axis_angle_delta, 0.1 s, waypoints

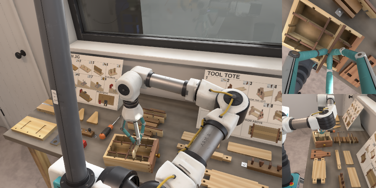R 396 30 107, 0 0 -100, 20 -98 0, 1, tips 0 -9 199, 5 4 199, -4 4 199. Base. Camera -216 -365 831, 73 41 -55, 44 -89 -9

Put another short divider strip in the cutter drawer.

position: 0.0 0.0 0.0; rotation: -0.34 0.90 0.29 0.1; gripper: 0.0; thumb: 0.0 0.8 -0.3; index: -0.8 -0.6 -0.4; middle: 0.7 -0.6 -0.4
base: 0.0 0.0 0.0
